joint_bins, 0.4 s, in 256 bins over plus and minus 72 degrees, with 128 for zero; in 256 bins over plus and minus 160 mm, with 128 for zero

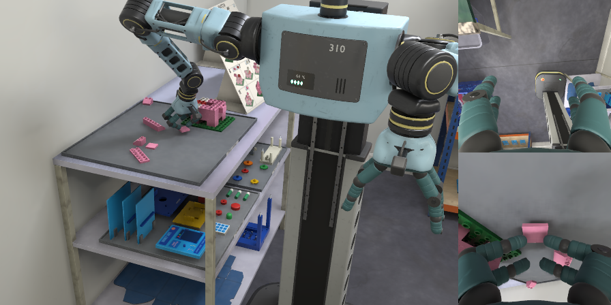R joints -31 102 -102 114 132 43 -10, -162 -544 27, -18 -31 -93, 86 -51 0, 20, tips 19 -17 109, 19 19 109, -19 14 107, -19 -14 107. L joints 106 48 -94 91 -79 98 -47, 504 236 311, 0 0 -100, 0 -100 0, 112, tips 19 66 131, 19 -66 131, -19 -66 131, -19 66 131. Torso joints 739. Base. Camera 1195 274 728, -81 -37 -45, -43 90 2

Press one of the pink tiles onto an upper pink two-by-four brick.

117 121 109 128 107 165 119 11 128 128 128 128 127 128 128 127 127 128 129 127 128 128 128 128 128 128 128 255 128 128 128 128 128 128 128 128 128 128 128 128 128 128 128 128
